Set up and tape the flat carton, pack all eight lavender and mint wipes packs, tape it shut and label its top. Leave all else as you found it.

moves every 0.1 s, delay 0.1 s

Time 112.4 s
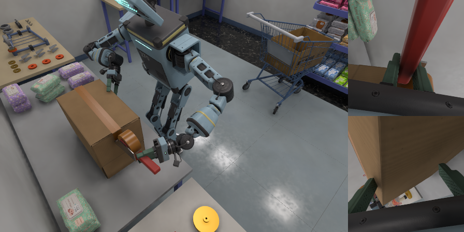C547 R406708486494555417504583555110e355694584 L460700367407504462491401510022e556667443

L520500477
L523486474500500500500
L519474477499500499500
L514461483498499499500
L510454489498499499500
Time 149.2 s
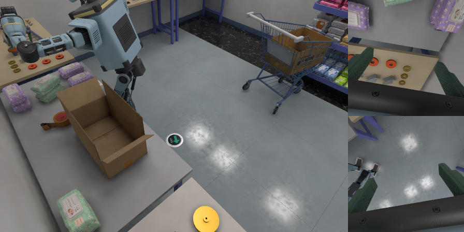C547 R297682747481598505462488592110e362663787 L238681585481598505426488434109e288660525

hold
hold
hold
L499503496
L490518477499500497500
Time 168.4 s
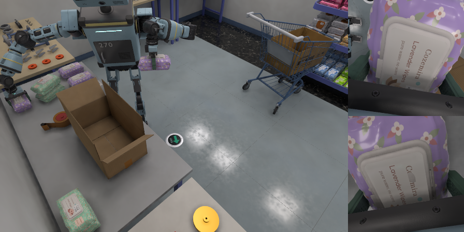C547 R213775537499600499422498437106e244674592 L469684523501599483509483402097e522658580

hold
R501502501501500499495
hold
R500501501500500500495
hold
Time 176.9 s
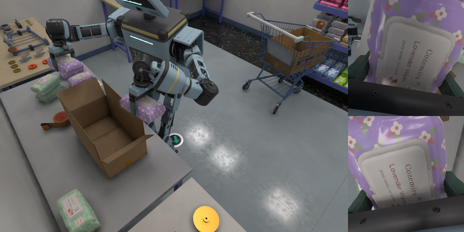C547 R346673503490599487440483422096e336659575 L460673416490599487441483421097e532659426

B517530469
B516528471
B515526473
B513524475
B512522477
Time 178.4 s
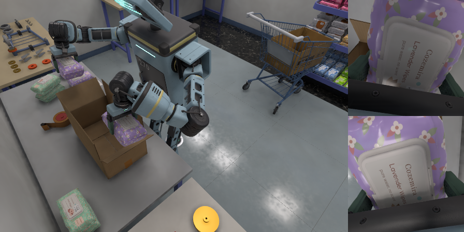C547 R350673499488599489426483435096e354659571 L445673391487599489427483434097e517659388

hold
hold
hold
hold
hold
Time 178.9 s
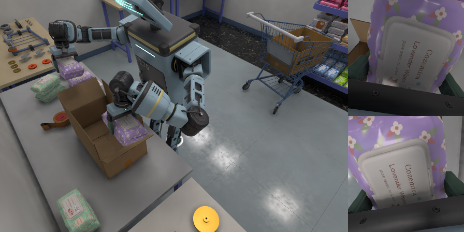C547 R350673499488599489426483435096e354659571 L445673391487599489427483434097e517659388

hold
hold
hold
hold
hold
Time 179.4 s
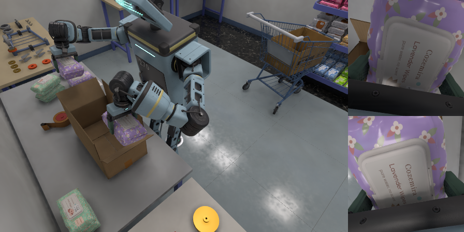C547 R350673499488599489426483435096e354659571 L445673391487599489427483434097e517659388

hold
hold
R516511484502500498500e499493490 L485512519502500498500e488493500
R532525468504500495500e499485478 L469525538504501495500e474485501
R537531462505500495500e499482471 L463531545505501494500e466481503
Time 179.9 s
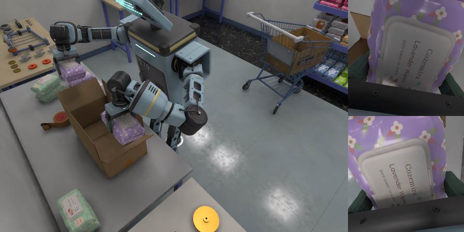C547 R357679492491599492426488434096e353656566 L438679400491599492426488434097e512656388

R536530463504501495500e501482468 L463530543505500495500e464481505
R535532464504501495500e503494463 L465532541504500496500e460493508
R531534464503500496500e505508461 L466534537503501497500e459508511
R521540466500500499500e507517467 L467540527e465518512
R513545468498500501500e507521474 L468545518500500501500e472522511
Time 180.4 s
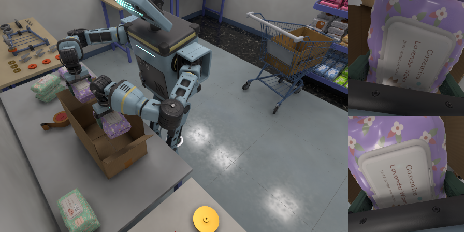C547 R374701470498600498424497435096e355655547 L417701420498600498424497435097e491655393

R505548473497500502500e507523480 L473548509498500503500e480523510
R500550478498500503500e507524485 L478550504498500503500e486524509
R495549485e507528491 L484549498e492528508
R492550490499500501500 L489550494499500502500
R491550493 L491550493
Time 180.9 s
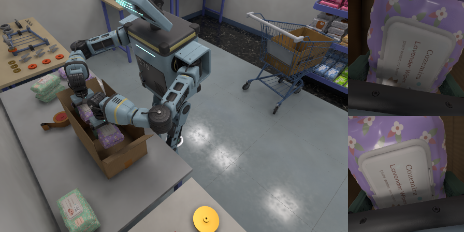C547 R373727461495600496425494435096e359670539 L408727421495600496425494435097e483670398

R491548493 L491548492
R492548494 L492547493500500500500
R493546494 L494546494
R494542496 L496543496
R497538498 L497539497
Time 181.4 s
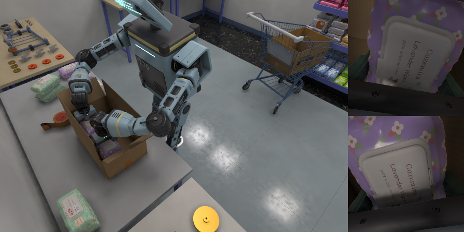C547 R369753458495600496425494435096e364682535 L404753417495600496425494435097e481683404

R498535499e509514495 L498535499
R499533499e509513494 L499533499
R498527499e508511495 L498526499
R499522499500500501514e506509496 L499521499500500500513
R499511500e503504498 L499510500
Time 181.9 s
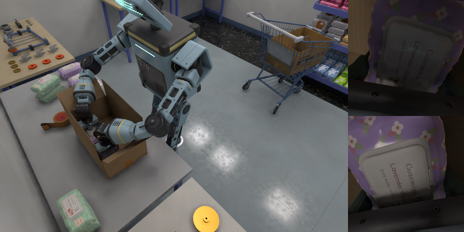C547 R368770457495600496425493435103e369690532 L403770416495600496424493435108e478690409

L501503500
hold
hold
hold
hold
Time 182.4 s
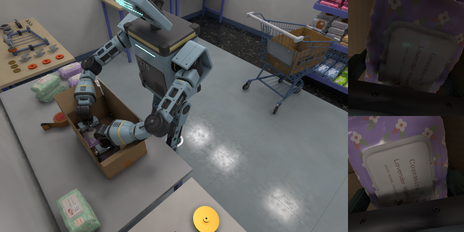C547 R368771457494600496425493435110e369690532 L403771416495600496424494435110e478691410

hold
hold
R501484501 L501484501
R502469501 L502468502e505483487
R502461501 L501461501
R503463503500500499500 L503462502
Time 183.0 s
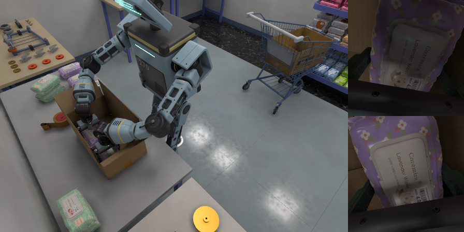C547 R368762457494600495425493435110e366685534 L404762417495600496424493435110e480685406

R504456504 L505455504
R506446505 L506446505
R509440507e488471507 L508440507
R510439508e489469506 L510438508
R508437510 L511437507e505468489
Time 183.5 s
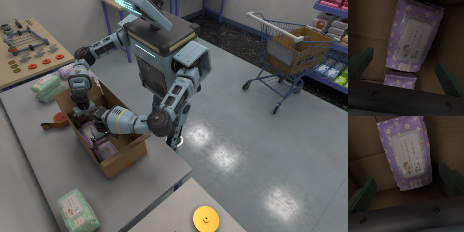C547 R372734460495600495425493435110e360672539 L407734420495600495425493435110e484673399

R507436512502500498500 L513437505501500498500
R505434515503501497500 L517434502502499497500
R502436519503502496500 L522436498503498497500
R496448525501510497500 L531447488502490499500
R491463530500519499500 L541461478501482501500
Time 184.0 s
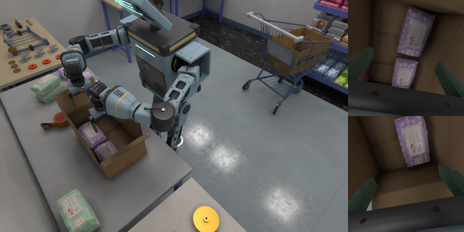C547 R374699469498600498422497437110e356657545 L417699420497600498427497432110e491657393

R485477534498528500500e493488535 L550473469499474503500e556487484
R481486536497534501500 L556481462498468505500e568490487
R480490537496535502500 L558485461498467506500e573494493
R479491538496536501500 L560486460499467507500
R479490538495536501500 L559486460499467508500
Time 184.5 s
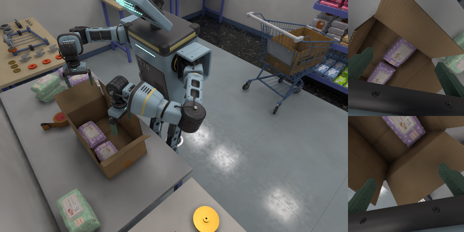C547 R365689488494600494401494490110e353653567 L446686402490599492473490404110e527652388

R480490538495535501500 L554487463499469507500
R480490538494535500500 L533491478499481504500
R479490538493536499500 L511497493500494501500
R478491538493536499500
R479491535494533499500
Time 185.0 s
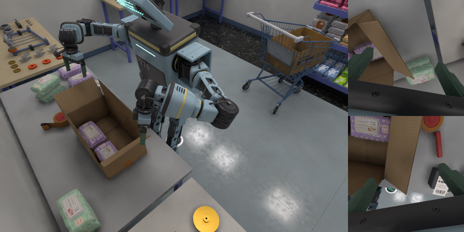C547 R353683512487598488421497562110e358652592 L464682389485598487509488401110e545652391

R489494521496520499500
R497498507
hold
hold
hold
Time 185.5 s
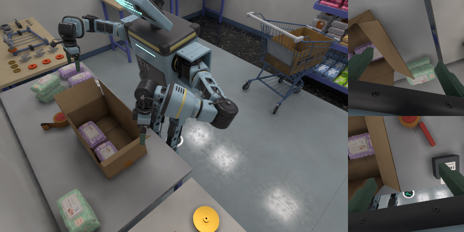C547 R350682517486598487433501575110e360652598 L464682389485598487509488401110e545652391

hold
R488515524501500499500
R475530549503500498500
R471536560503500497500
R471535560503500497500
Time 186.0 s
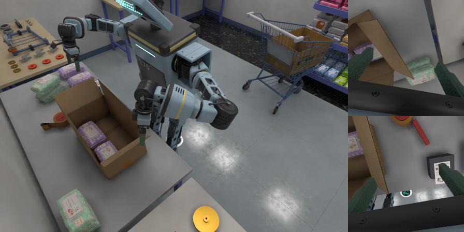C547 R341692534489599490433500574110e368653612 L464682390485598487509488401110e545652391

R471534558503500498500
R471535558503501498500
R471535558503501497500
R471535558503500497500
R471535559503500498500
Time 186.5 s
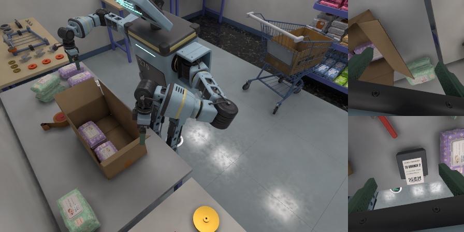C547 R327710563494600494434500575110e380651626 L464682389485598487509488401110e545652391

R472534558503500498500e505502506
R472534557503500498500
R473535553503500498500
R479537542
R484539529502500499500
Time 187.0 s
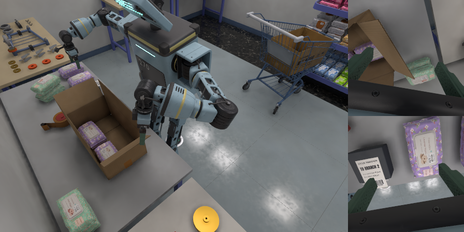C547 R313729594499600499434500575110e380653626 L464682390485598487509488401110e545652391

R490540517
R495541509
R496542506
R496539505
R498525503
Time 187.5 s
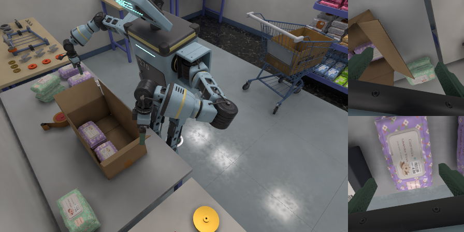C547 R308751602500600500434500575110e373660619 L464682389485598487509488401110e545652391

hold
hold
hold
R500500500
hold
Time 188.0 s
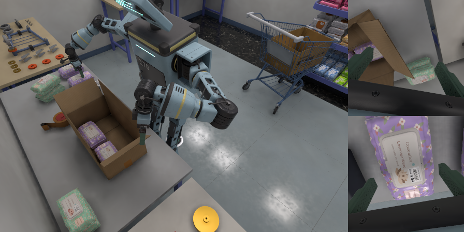C547 R308755602500600501434499575110e373661618 L464682389485598487509488401110e545652391

hold
R499500499
hold
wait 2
R500505497503501503500
R500509495507502506500
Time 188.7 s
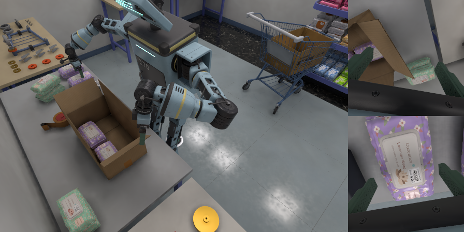C547 R308756602498600502434497575110e373661618 L464682390485598487509488401110e545652391

R500512495508501507500
R500514497508500507500
R500514500507500506500
R499510501506500505500
R497506504
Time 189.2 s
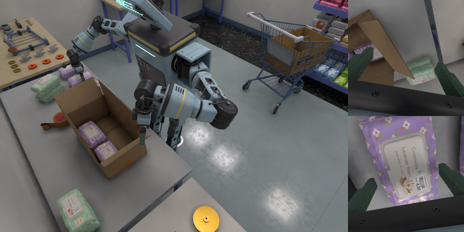C547 R308763601487598515436480574110e372663617 L464682389485598487509488401110e545652391

R495504506499500500500
R496505506494500494500
R498508503489500490500
R498510502487500489500
R499511501487500489500e491515481
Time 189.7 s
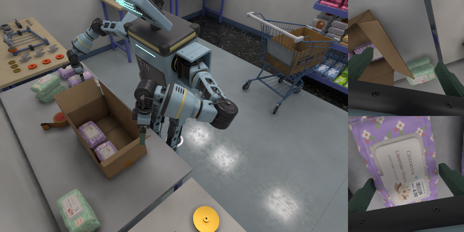C547 R306767603498600503435497576110e369668612 L464682389485598487509488401110e545652391

R499510500488500490500
R500508498489500491500
R503506497492500494500
R504505496
R503507496504500503500
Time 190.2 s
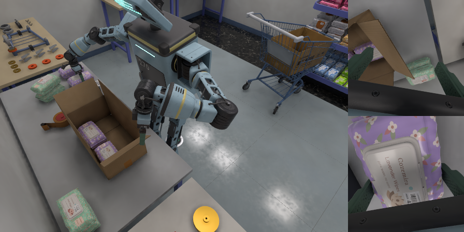C547 R307770602511598486436518575110e366676604 L464682389485598487509488401110e545652391

R502510497509500507500
R501511498509500508500
R500511499508500507495
R501508499505500504500
R501504498501500501495
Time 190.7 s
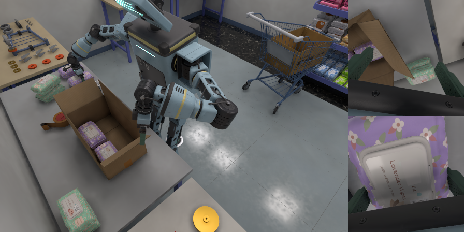C547 R307774602500600501435499576106e368672608 L464682389485598487509488401110e545652391

hold
R502503497499499499495
hold
R501503498499500500495
hold
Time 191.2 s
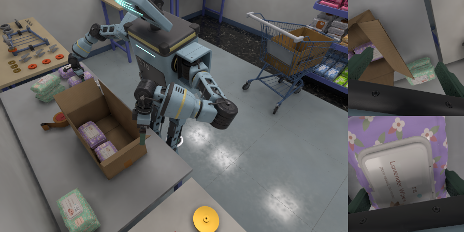C547 R307774602499600501435498576100e368671608 L464682389485598487509488401110e545652391

hold
hold
R502488497499500499495
R503471496
R502451494
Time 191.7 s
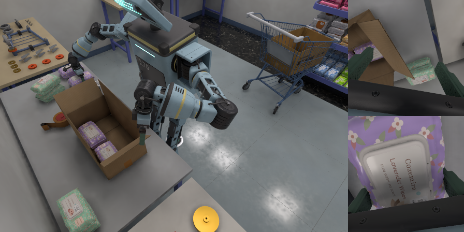C547 R308769600499600501435499576099e369668612 L464682390485598487509488401110e545652391

R504435492
R505429490500500500495
R505430490
R504432490500500499500
R505434487500499499500
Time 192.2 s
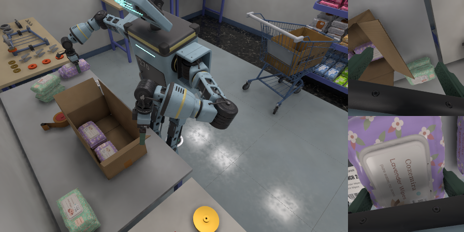C547 R310729595499600501435499576098e378654624 L464682390485598487509488401110e545652391

R509439478499493500500
R515447466499486502500
R520458451498478503500
R524466439497472504500
R527470433497469505500
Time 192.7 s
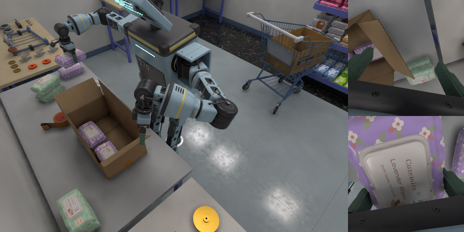C547 R318706574494600497414497552098e380651626 L464682390485598487509488401110e545652391

R527470433498468506500
R527470433498468506500
R527471433499468507500e477502474
R527471433500468507500e474499467
R527469433500469508500
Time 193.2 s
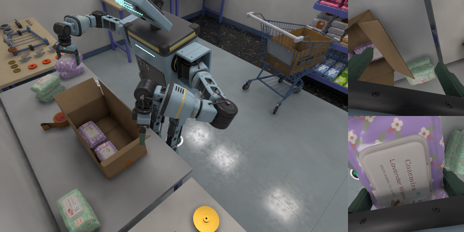C547 R334689534485598488402484487098e369652613 L464682390485598487509488401110e545652391

R528471433501469508500
R528469433501469509500
R528469433501469509500
R526471438501471509500e484487444
R516482462501482506500
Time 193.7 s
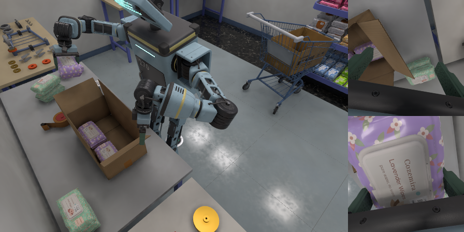C547 R349673499478595481428470437098e355648584 L464682389485598487509488401110e545652391

R506494488
R500501501
hold
hold
hold
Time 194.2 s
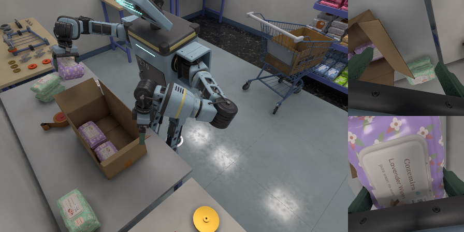C547 R349673498477595480429470436098e355647581 L464682390485598487509488401110e545652391

hold
hold
hold
B499501497
B498503489
